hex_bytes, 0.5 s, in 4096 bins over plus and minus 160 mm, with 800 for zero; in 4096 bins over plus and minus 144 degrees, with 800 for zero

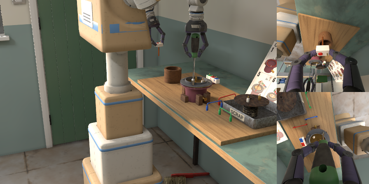R 239 340 1427, -1 100 0, -99 -1 -11, 21, tips 0 -18 146, 0 20 147. L 106 373 1842, 29 88 -39, 80 0 60, 31, tips 0 24 146, 0 -23 146. Base. Camera 591, 0 34 94, 100 1 0

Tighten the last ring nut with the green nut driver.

80D8127FC800800B83F4B800800800800800800800800800800800800E00800800800800800800800800800
